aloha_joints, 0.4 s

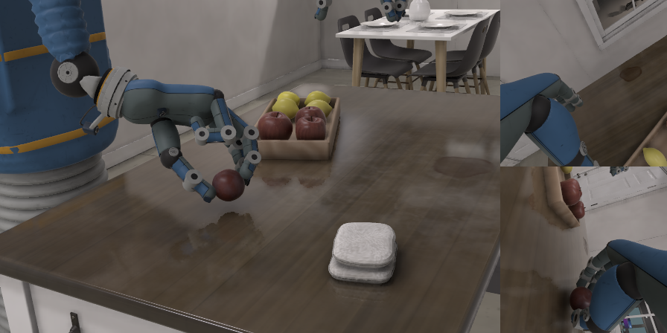R joints 124 3 -7 107 -38 52 -32, 808 -288 51, 66 -20 -72, 49 85 21, 47, tips 26 37 198, 42 110 200, 11 110 199, -19 68 91. L joints 134 37 39 90 98 43 -132, 813 325 260, 0 0 -100, -100 0 0, 154, tips 27 17 196, 37 -167 198, 7 -168 200, -22 -169 194. Torso joints 330. Camera 1364 -1111 429, -49 80 -34, 86 50 -6
[2.342, 0.642, 0.681, 1.577, 1.703, 0.757, -2.308, 1.00, 0.027, 0.017, 0.196, 0.037, -0.167, 0.198, 0.007, -0.168, 0.200, -0.022, -0.169, 0.194, 2.156, 0.060, -0.129, 1.859, -0.656, 0.905, -0.559, 0.30, 0.026, 0.037, 0.198, 0.042, 0.110, 0.200, 0.011, 0.110, 0.199, -0.019, 0.068, 0.091, 0.330]

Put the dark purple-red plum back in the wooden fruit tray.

[2.342, 0.642, 0.681, 1.578, 1.702, 0.757, -2.307, 1.00, 0.027, 0.017, 0.196, 0.037, -0.167, 0.198, 0.007, -0.168, 0.200, -0.022, -0.169, 0.194, 2.339, 0.014, -0.077, 1.928, -0.627, 0.742, -0.437, 0.21, 0.027, 0.047, 0.197, 0.041, 0.105, 0.199, 0.011, 0.107, 0.198, -0.018, 0.067, 0.091, 0.330]
